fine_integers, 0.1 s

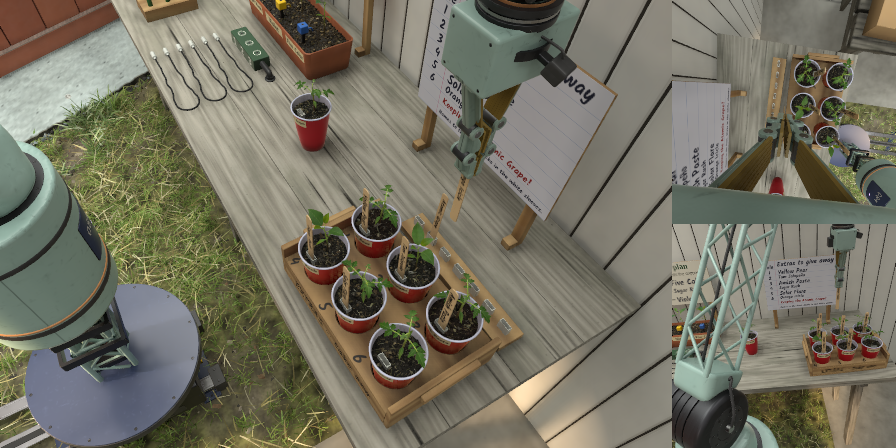R 714 -448 1138, 1 0 -100, -100 -1 -1, 0. Base. Camera 291 -800 1672, 29 52 -80, 87 -48 1
71378,-44827,113769,-22279,22038,-154,40,0,0,0

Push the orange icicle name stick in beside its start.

67064,-47565,115895,-22395,21983,-27,1,-12,-6,1
